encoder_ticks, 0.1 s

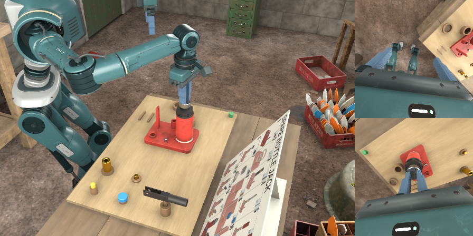R joints 96 66 -86 85 -88 99 -119, 478 -430 193, 0 0 -100, -67 -74 0, 16. L joints 121 4 -98 82 -59 89 -105, 413 -54 287, 0 0 -100, 0 -100 0, 110. Torso joints 399. Base. Camera 296 -1338 828, 14 78 -61, 99 -17 0
3143,2804,1065,3011,1044,3180,691,16,3419,2095,928,2978,1376,3062,854,110,399,0,0,2048

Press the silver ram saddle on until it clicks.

3137,2805,1063,3010,1044,3173,689,16,3418,2093,928,2974,1376,3062,853,110,399,0,0,2048
